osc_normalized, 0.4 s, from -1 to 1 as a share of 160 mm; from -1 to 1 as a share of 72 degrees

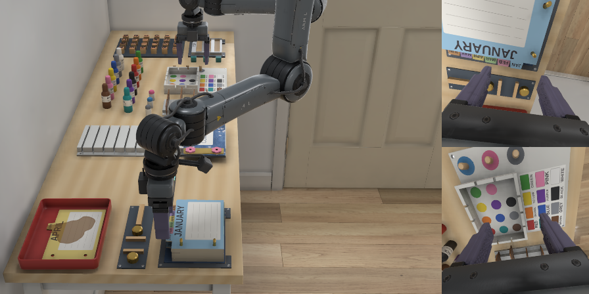R 289 -306 91, 0 4 -100, -100 0 0, 75. L 308 507 86, 0 0 -100, 0 100 0, 75. Base. Camera 184 1458 872, 1 -84 -54, -100 -1 1

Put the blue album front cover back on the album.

[0.000, 0.000, 0.000, 0.000, 0.000, 0.000, -0.60, 0.001, -0.003, 0.009, 0.000, 0.000, 0.000, -0.59, 0.000, 0.004, 0.000]
